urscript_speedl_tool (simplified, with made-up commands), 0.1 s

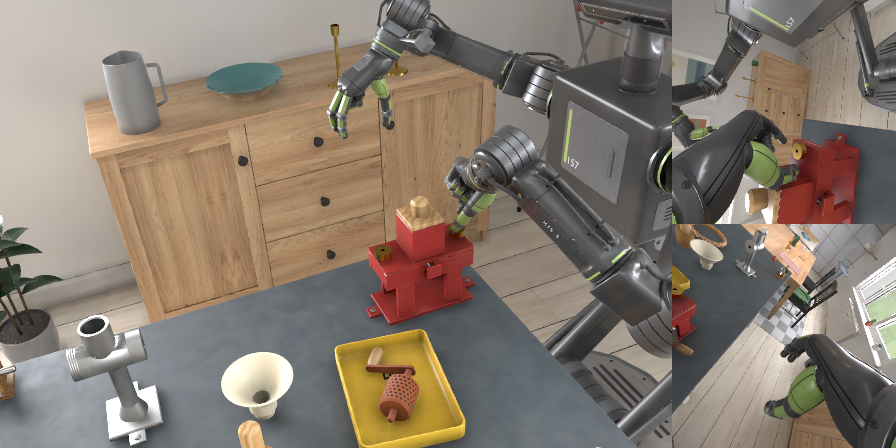R 7 554 1137, 0 100 0, -93 0 -36, 73, tips 15 3 124, 24 90 125, 6 91 125, -10 40 66, -21 40 59. L 153 622 907, -45 88 16, -35 -1 -94, 23, tips 16 -20 124, 15 -73 125, 6 -44 71, -10 -41 63, -21 -39 57. Base. Camera 779, -5 56 82, 100 8 0

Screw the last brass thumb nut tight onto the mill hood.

right: speedl(in_tool([0.003, -0.003, -0.002, 0.00, 0.00, 0.00]), a=5)
right: rq_move(62)
right: set_thumb([0.000, 0.000, 0.000])
right: set_index([0.000, 0.000, 0.000])
right: set_middle([0.000, 0.000, 0.000])
right: set_ring([0.000, 0.000, 0.000])
right: set_little([0.000, 0.000, 0.000])
left: speedl(in_tool([0.077, 0.106, -0.136, -0.30, 0.01, -0.54]), a=5)
left: rq_move(195)
left: set_thumb([0.000, 0.000, 0.000])
left: set_index([0.000, 0.000, 0.000])
left: set_middle([0.000, 0.000, 0.000])
left: set_ring([0.000, 0.000, 0.000])
left: set_little([-0.003, 0.002, 0.010])
set_base([0.000, 0.000, 0.00])
